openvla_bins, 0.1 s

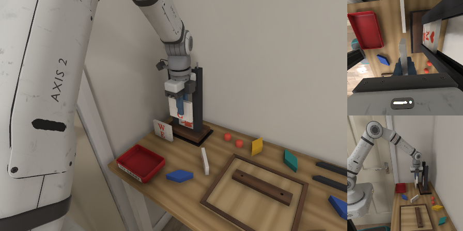R 32 -19 676, 8 84 54, 62 -47 64, 11. Base. Camera 526, -8 -84 -54

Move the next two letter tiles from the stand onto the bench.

130 144 138 128 128 128 1 128 128 128
